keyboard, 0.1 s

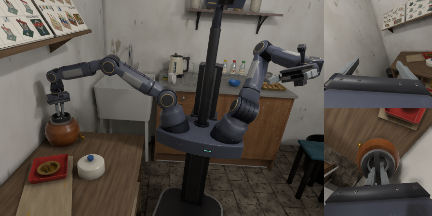R -550 574 1143, 0 100 0, -76 0 -65, 13. L 441 189 731, -76 7 -64, -56 41 72, 110. Base. Camera 756, 2 41 91, 100 -6 0

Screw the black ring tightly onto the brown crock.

R> e12 x13
